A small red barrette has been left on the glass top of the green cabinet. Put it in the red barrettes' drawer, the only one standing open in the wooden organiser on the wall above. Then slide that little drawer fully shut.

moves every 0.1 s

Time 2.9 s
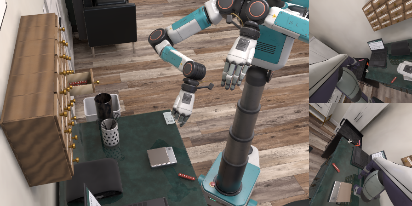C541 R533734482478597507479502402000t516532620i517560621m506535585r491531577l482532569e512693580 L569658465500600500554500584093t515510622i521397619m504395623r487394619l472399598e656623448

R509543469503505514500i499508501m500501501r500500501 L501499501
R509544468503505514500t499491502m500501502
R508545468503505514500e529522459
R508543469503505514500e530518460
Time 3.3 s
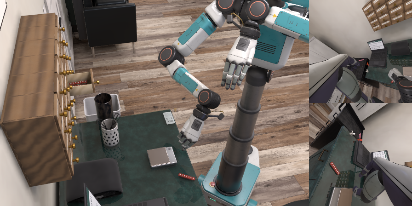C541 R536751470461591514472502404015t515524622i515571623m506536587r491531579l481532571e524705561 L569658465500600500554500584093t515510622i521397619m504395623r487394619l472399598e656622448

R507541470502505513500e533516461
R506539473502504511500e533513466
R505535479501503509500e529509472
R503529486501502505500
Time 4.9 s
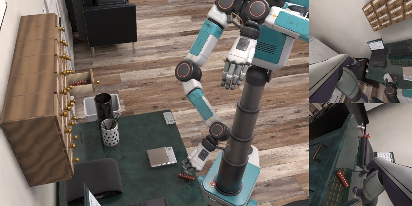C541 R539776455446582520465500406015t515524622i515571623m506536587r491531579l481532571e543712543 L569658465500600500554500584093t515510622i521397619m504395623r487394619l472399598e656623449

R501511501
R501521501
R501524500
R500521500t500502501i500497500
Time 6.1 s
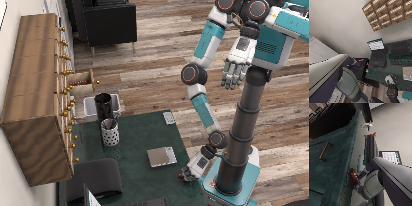C541 R539789455446582520465500406002t512532622i516562622m506536587r491531579l481532571e550715541 L569658466500600500554500584093t515510622i521397619m504395623r487394619l472399598e656623449

Rt503506500
Rt503502499i499506501
Rt504510496i500498500m500499498r500500497l501500498
Rt505518493i502487497m500498496r500499496l502499496
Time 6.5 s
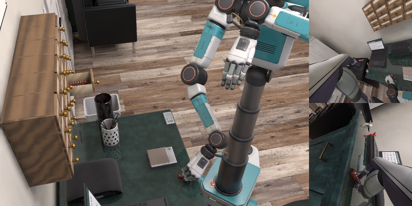C541 R539789455446582520465500406000t513537621i516563622m506536586r491531577l482532570e550715541 L569658466500600500554500584093t515510622i521397619m504395623r487394619l472399598e656623449

Rt504522491i503479494m500498496r500499496
Rm500498496r500499496l502500496
Rt504522491i504479493m500498496r500499496l502500496
Rm500499496r500499496l501499496
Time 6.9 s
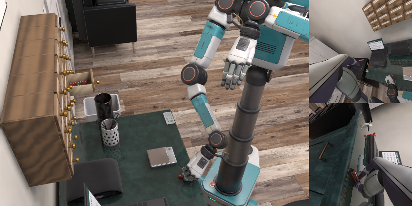C541 R539789455446582520465500406000t513538621i517562622m506534581r492530573l483531564e550715541 L569658466500600500554500584093t515510622i521397619m504395623r487394619l472399598e656623449

R500493501m501499496r500499496l501499496
R501484501m501499496r500499496l501499496
R497471501t504518493i499483495m500499496r500499496e482492506
R494462504500499499500t505511496i498490497m500499496r500499496l500500498e475489509
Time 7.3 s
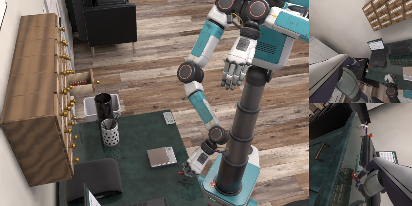C541 R539780456446582520466500406000t512538621i517562622m507533577r492528569l484530560e546714543 L569658465500600500554500584093t515510622i521397619m504395623r487394619l472399598e656623449

R489456507500496499500m500499496r500499496e470487514
R483453509500495499500t505515495i502488497m500499496r500500496l500501499e467485518
R479452511500494498500t503518493i502486496m500500496l500501499e466482520
R478451512500494498500t503520492i503483495e467479520
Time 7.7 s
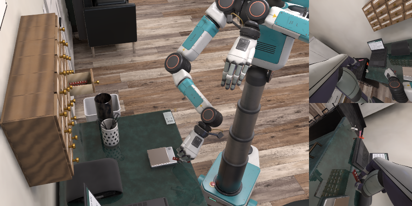C541 R532762459447583515473500404000t514538622i516562622m507532572r492528566l483530557e531707550 L569658465500600500554500584093t515510622i521397619m504395623r487394619l472399598e656623449

R478451512501494498500t503521491i503479494m500500497r500501497
R477452512501494498500t504522490i504478493
R475454513500493498500t504521490l501500500
R474455514500493498500i502479493
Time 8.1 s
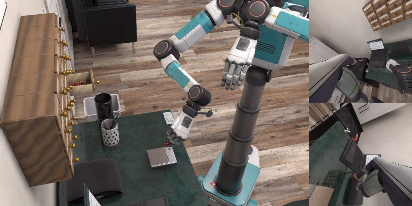C541 R522741464448585510483501402000t513539621i521562623m507532570r492529564l483531557e518697560 L569658465500600500554500584093t515510622i521397619m504395623r487394619l472399598e656623449

R471456515500494498500t506519491
R469458516500494498500t508519491e477470526
R467460517500494498500t507513495i498486496e479469528
R466462518500494497500t507509497i498491498
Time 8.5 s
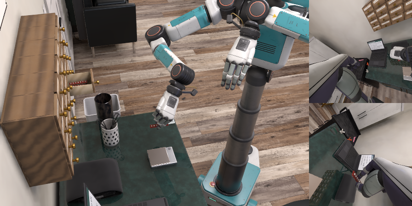C541 R506720472450586504494501400000t514538622i517563622m507532570r492529564l483531556e508684571 L569658465500600500554500584093t515510622i521397619m504395623r487394619l472399598e656623449

R464464519500493497500
R462466520500493498500t503510496
R461467520500494498500t501511496i501491498
R461468521500494498500t500513495i501490497
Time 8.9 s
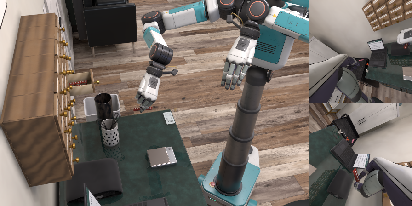C541 R489705481453588499504501400000t517537622i516562622m507532570r492529564l483531556e503672584 L569658466500600500554500584093t515510622i521397619m504395623r487394619l472399598e656623449

R461469521500494498500t500515494i502487497
R461469521500494498500t501517493i503484496
R461469521500494498500t502518492i503481494
R461468520500494498500t502520491i503479494
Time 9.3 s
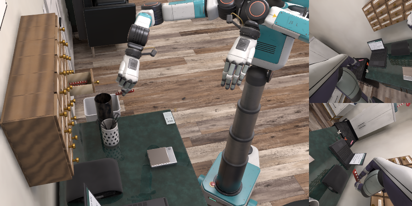C541 R474693488455589495512501401000t515538622i516562622m507532570r492529564l483531556e502664593 L569658466500600500554500584093t515510622i521397619m504395623r487394619l472399598e656623449

R460471521500494498500t502522490i503478493
R458474522500494498500
R457481522500496499500
R457488521500497500500
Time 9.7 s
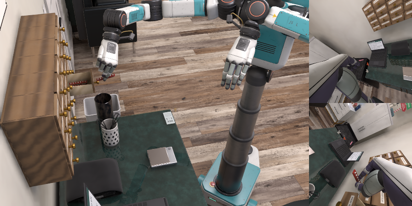C541 R453682499459591491521500402000t514538622i516562622m507532570r492529564l483531556e502660595 L569658466500600500554500584093t515510622i521397619m504395623r487394619l472399598e656623449

R461494519e499495495
R466498516e499494495
R472501514e499498493
R478501511
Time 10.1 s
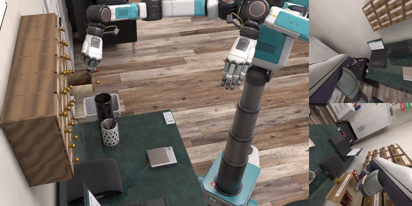C541 R439681506459591491522500402000t514538622i516562622m507532570r492529564l483531556e501658592 L569658465500600500554500584093t515510622i521397619m504395623r487394619l472399598e656623449

R487501507t503518493i503482495
R495500503t502511496i502489498
R500499501t502510496i501491498
Ri501492498
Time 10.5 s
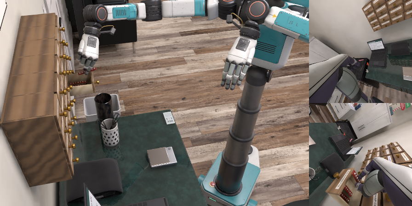C541 R436681507458591491522500402000t514537622i516562622m507532570r492529564l483531556e501658590 L569658465500600500554500584093t515510622i521397619m504395623r487394619l472399598e656622449

hold
Rt502512496
hold
R502499502
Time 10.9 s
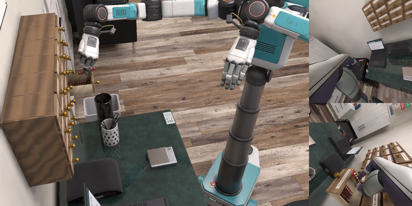C541 R436681507458590491522500402000t514537622i516562622m507532570r492529564l483531556e501658591 L569658466500600500554500584093t515510622i521397619m504395623r487394619l472399598e655622448

R503499501
hold
R500500499
hold
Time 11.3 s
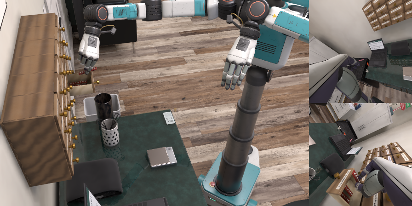C541 R437681507458590491522500402000t514537622i516562622m507532570r492529564l483531556e501658591 L569658465500600500554500584093t515510622i521397619m504395623r487394619l472399598e656622448

hold
R493503499500501500500
R484508497500502500500
R482512497500504502500
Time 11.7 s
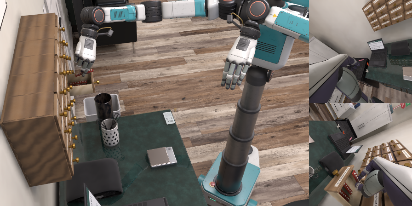C541 R432684506458590492520500402000t514537622i516562622m507532570r492529564l483531556e501658588 L569658465500600500554500584093t515510622i521397619m504395623r487394619l472399598e656622448

R484514497501505506500
R491513500501506509500
R497513501501506510500
R499514502501505508500
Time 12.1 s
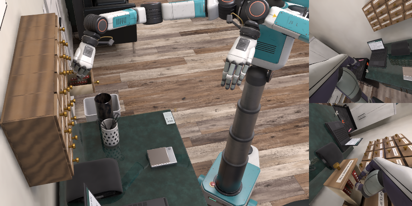C541 R428690506447585498511504401000t514537622i516562622m507532570r492529564l483531556e501661589 L569658466500600500554500584093t515510622i521397619m504395623r487394619l472399598e656622448

R500515501501503507500t501510497i501493499
R500515500501502504500t500504499i500498500r500500499
R500513501t500499500i500501500r500500499
R501508501r499500500
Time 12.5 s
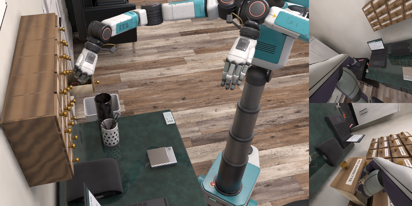C541 R428695506443582500508505400000t513536623i516563622m507532570r493529564l483531556e502663592 L569658465500600500554500584093t515510622i521397619m504395623r487394619l472399598e656622448

Ri500501500r499500500
Rt501499500r500500499
R501499501t500498499i499503500r500500499 L501499501
Rt501493499i499506500m500500503r500500503l500500502
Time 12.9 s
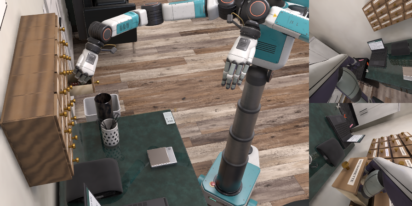C541 R428696506443582500508505400000t513534622i516565623m507532570r492529564l483531557e502663592 L569658466500600500554500584093t515510622i521397619m504395623r487394619l472399598e656622449

R500500499i499504501m500502510r500499505l500500505 L500500500
R499500500t501496500i500501500m500501508r499501509l499501510 L499500500
R500499501m500500507l500501506
Ri500499500m500500506r499501505
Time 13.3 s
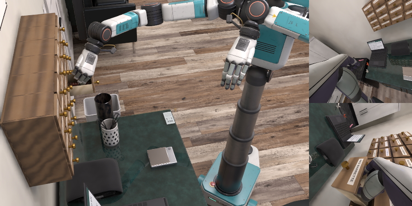C541 R427696506443582500508505400007t514528622i515567623m507533579r492529573l482531564e502663592 L569658465500600500554500584093t515510622i521397619m504395623r487394619l472399598e656622449

R501499500m500501505r500501503l500501502
R501499499t501500500r500501503l500501503
Rm499501502r500502503l500501506
Rm499503504
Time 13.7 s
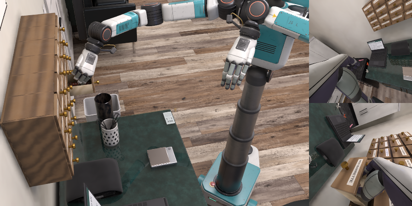C541 R428696506443582500508505400008t515528622i515567623m506534584r492531577l482532569e502663592 L569658466500600500554500584093t515510622i521397619m504395623r487394619l472399598e656622449

Rl500500502
Rl500500501
hold
R501495500
R503487500
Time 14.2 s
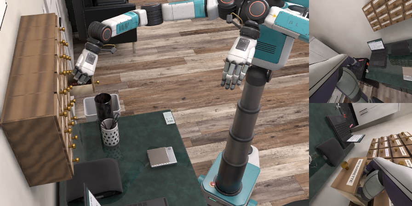C541 R428696506443582500508505400009t515528622i515567623m506537587r491532578l482532570e502663592 L569658466500600500554500584093t515510622i521397619m504395623r487394619l472399598e656622449

R506478501500500501500
R511472503499499502500
R517474506498498505500
R525483510497497509500
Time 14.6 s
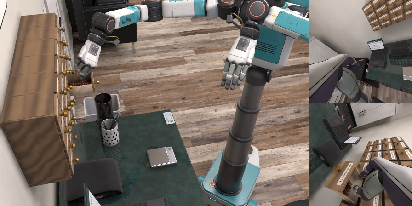C541 R432685507439580498509504401009t515528622i515567623m506537587r491532578l482532570e502660597 L569658465500600500554500584093t515510622i521397619m504395623r487394619l472399598e656622449

R532493513496495512500
R534500514495494514500
R531508513496494515500
R526516511497495514500
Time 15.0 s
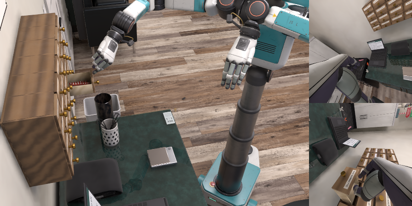C541 R445684512424564488517501401009t515528622i515567623m506537587r491532578l482532570e507653616 L569658466500600500554500584093t515510622i521397619m504395623r487394619l472399598e656622449

R519521509497496512500 L500500499
R513524507497497511500
R508524506498497508500
R501522503
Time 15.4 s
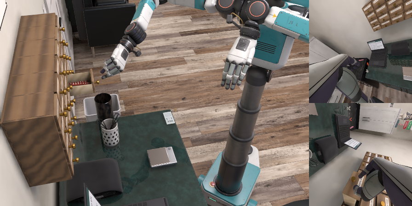C541 R452694515416551481522500402009t515528622i515567623m506537587r491532578l482532570e510649623 L569658466500600500554500584093t515510622i521397619m504395623r487394619l472399598e656623449

R496515502500500501500
R497507500
hold
hold
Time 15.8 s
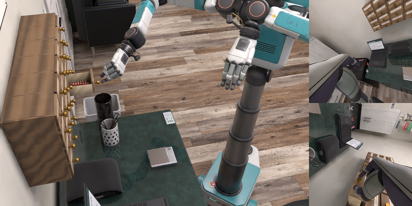C541 R451698515416550481522500402009t515528622i515567623m506537587r491532578l482532570e510650622 L569658465500600500554500584093t515510622i521397619m504395623r487394619l472399598e656623448

R500499501
hold
R498500500
R493499499
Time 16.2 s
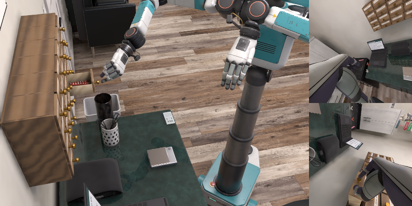C541 R450698516416550481522500402009t515528622i515567623m506537587r491532578l482532570e510650622 L569658465500600500554500584093t515510622i521397619m504395623r487394619l472399598e656623449

R487498498
R483499497
R478499496
R474499496
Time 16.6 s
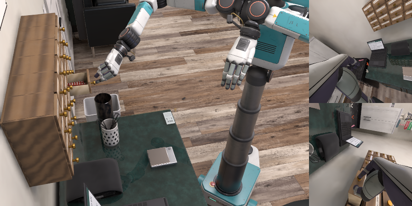C541 R443698514416550481522500402009t515528622i515567623m506537587r491532578l482532570e509653619 L569658466500600500554500584093t515510622i521397619m504395623r487394619l472399598e655623448

R471499494i500499500
R470500494
R473500494
R477499495
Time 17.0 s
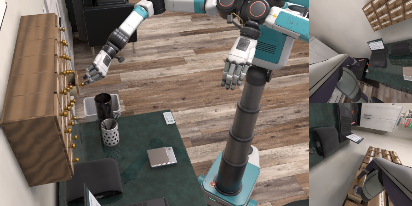C541 R432698511416550481522500403008t515528622i515566623m506537587r491532578l482532570e506658613 L569658465500600500554500584093t515510622i521397619m504395623r487394619l472399598e656623448

R482499497i499500500
R487500498
R491500500
R494499501
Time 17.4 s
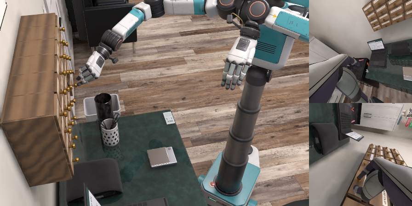C541 R426698510416550481522500403008t515528622i515566623m506537587r491532578l482532570e505660609 L569658465500600500554500584093t515510622i521397619m504395623r487394619l472399598e656623448

R495499501
R496499500
R496499500
R497499500
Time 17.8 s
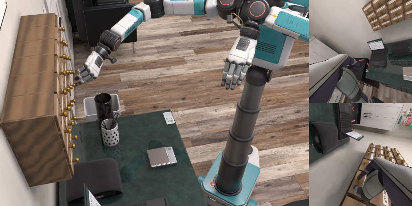C541 R424698510416550481522500403008t515528622i515566623m506537587r491532578l482532570e505660608 L569658465500600500554500584093t515510622i521397619m504395623r487394619l472399598e656623448

R497499500e499497498
R497500500
R497500500
R497500500
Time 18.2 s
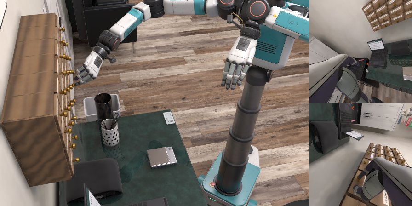C541 R424698510416550481522500403008t515528622i515566623m506537587r491532578l482532570e504659607 L569658466500600500554500584093t515510622i521397619m504395623r487394619l472399598e656623448

Ri499501500
hold
hold
R511498504t500497500i499505500
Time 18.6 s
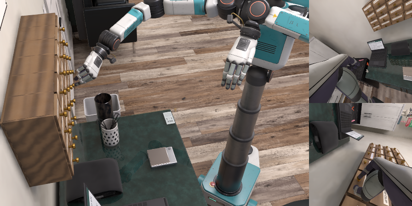C541 R424698510416550480523500403008t515528622i515565623m506537587r491532578l482532570e504659607 L569658465500600500554500584093t515510622i521397619m504395623r487394619l472399598e655623448

R526496507t500494500i499510500
R538494510t500491500i500510500 L501499502
R543493510t500489500i500510500
R540495508
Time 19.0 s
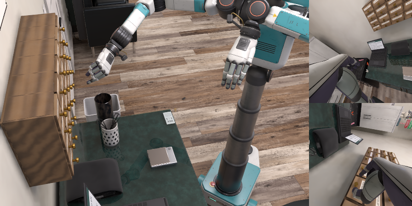C541 R436696513415550481522500402020t515521622i515575623m506537587r491532578l482532570e508654617 L569658466500600500554500584093t515510622i521397619m504395623r487394619l472399598e656623449

R534496507i500503500 L499500499
R528497507
R523497506
R514498503
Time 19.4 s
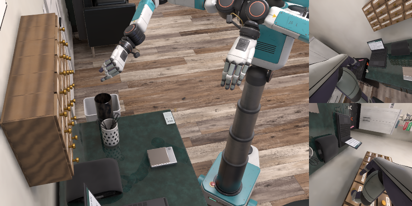C541 R450694516415550481522500402028t515515622i515580623m506537587r491532578l482532570e510649624 L569658465500600500554500584093t515510622i521397619m504395623r487394619l472399598e656623449

hold
hold
hold
hold
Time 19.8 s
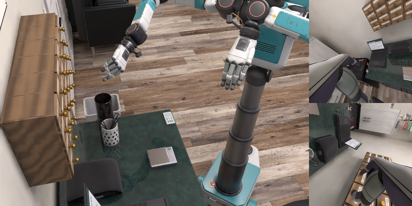C541 R452694516416550481522500402028t515515622i515580623m506537587r491532578l482532570e511648624 L569658465500600500554500584093t515510622i521397619m504395623r487394619l472399598e656623448

hold
hold
hold
hold
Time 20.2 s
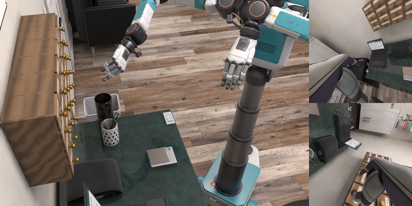C541 R452694516416550481522500402028t515515622i515580623m506537587r491532578l482532570e511648624 L569658465500600500554500584093t515510622i521397619m504395623r487394619l472399598e656623448

hold
hold
hold
hold
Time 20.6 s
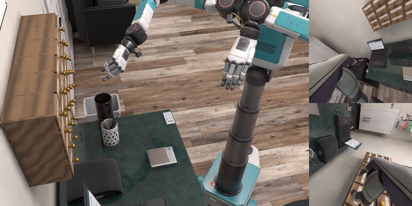C541 R452694516416550481522500402028t515515622i515580623m506537587r491532578l482532570e511648624 L569658465500600500554500584093t515510622i521397619m504395623r487394619l472399598e656623448

hold
R501500500
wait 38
R500500498
hold
hold
hold
hold
hold
hold
hold
hold
hold
hold
hold
hold
hold
hold
hold
R500499501
R499500501
hold
hold
R501499501
hold
hold
hold
hold
hold
hold
hold
hold
hold
hold
hold
R501499500
hold
R501499499
R500500499
R500500499
hold
hold
hold
hold
hold
hold
hold
hold
hold
hold
hold
hold
hold
hold
L500499502
hold
L500499501
L499500499
hold
hold
hold
hold
L501500500
hold
hold
hold
hold
hold
hold
hold
hold
hold
hold
hold
R501499501
hold
hold
L500500499
hold
hold
R501499501
R501499502
hold
R500500501
R500500500
hold
hold
hold
hold
hold
hold
hold
hold
L501499501
R501499501
R500500500
done
